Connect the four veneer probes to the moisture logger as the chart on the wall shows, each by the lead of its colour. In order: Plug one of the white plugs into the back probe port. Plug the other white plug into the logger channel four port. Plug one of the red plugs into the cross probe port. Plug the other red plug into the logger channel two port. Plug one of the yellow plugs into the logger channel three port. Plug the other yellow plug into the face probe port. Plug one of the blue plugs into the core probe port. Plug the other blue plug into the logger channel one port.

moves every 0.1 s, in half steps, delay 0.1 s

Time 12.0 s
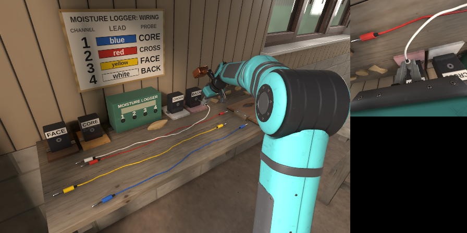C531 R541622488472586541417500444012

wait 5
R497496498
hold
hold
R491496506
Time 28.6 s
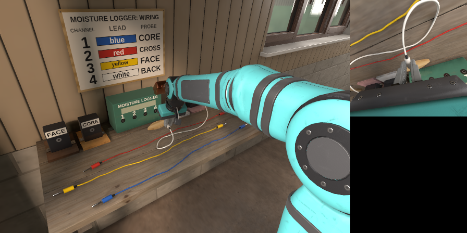C531 R495624434484592536408499460012

R527520446481522493500
R519512462485516493500
R511506478
hold
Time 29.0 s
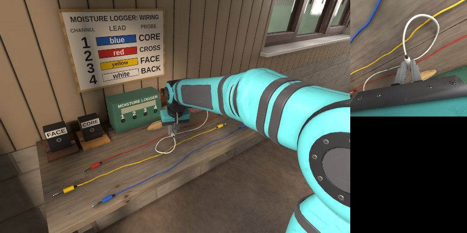C531 R500627425492596527404500473013

R502500494498502499500
hold
hold
hold
hold
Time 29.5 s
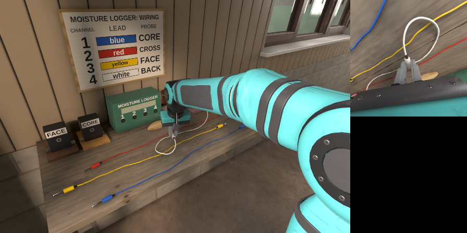C531 R500628424494597525403500475013

hold
hold
R500498498
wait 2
R500514498
R501526496
R501536496
R501532496500500500518
R501520496
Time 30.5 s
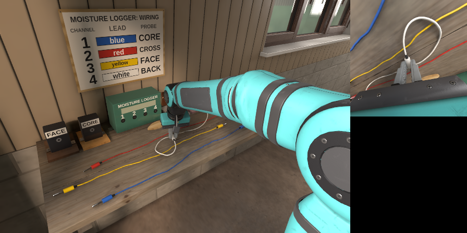C531 R500631424494597525403500475013

hold
hold
R501500498
hold
